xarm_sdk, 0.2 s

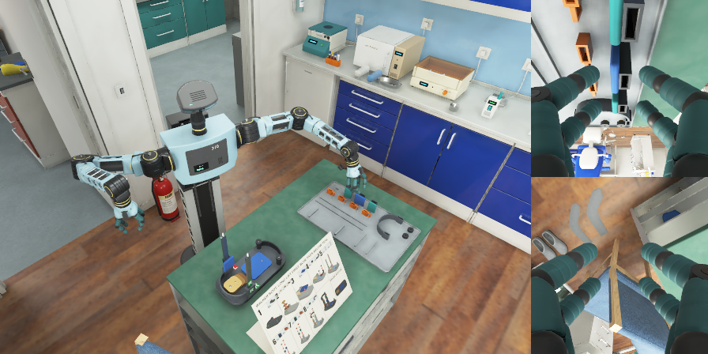R 253 -400 234, 0 0 -100, 26 97 0, 37, tips 19 -27 132, 19 27 131, -19 27 131, -19 -27 131. L 458 642 98, 39 11 -91, -28 96 0, 33, tips 19 24 132, 19 -25 131, -19 -25 131, -19 25 131. Base. Camera 1306 -394 1314, -64 37 -67, 51 86 -1
right.set_servo_cartesian([252.5, -399.8, 234.0, 180.0, 0.1, 165.1])
right.set_gripper_position(282)
right.move_thumb(18.6, -26.6, 131.5)
right.move_index(18.6, 26.6, 130.9)
right.move_middle(-18.6, 26.7, 131.2)
right.move_ring(-18.6, -26.8, 131.3)
left.set_servo_cartesian([457.7, 641.6, 98.0, 179.9, 23.9, -164.0])
left.set_gripper_position(254)
left.move_thumb(18.6, 24.5, 131.5)
left.move_index(18.6, -25.1, 131.2)
left.move_middle(-18.6, -25.1, 131.2)
left.move_ring(-18.6, 24.6, 131.3)
base.move(0.0, 0.0, 0.0)

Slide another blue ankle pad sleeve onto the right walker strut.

right.set_servo_cartesian([252.8, -399.6, 234.0, 179.9, 0.1, 165.1])
right.set_gripper_position(283)
right.move_index(18.6, 26.7, 130.8)
right.move_middle(-18.6, 26.8, 131.2)
right.move_ring(-18.6, -26.8, 131.2)
left.set_servo_cartesian([458.8, 644.4, 80.5, 179.9, 23.9, -164.9])
left.set_gripper_position(256)
left.move_thumb(18.6, 24.6, 131.6)
left.move_index(18.6, -24.5, 131.6)
left.move_middle(-18.6, -24.5, 131.6)
left.move_ring(-18.6, 25.2, 131.4)
base.move(0.0, -0.1, 0.0)
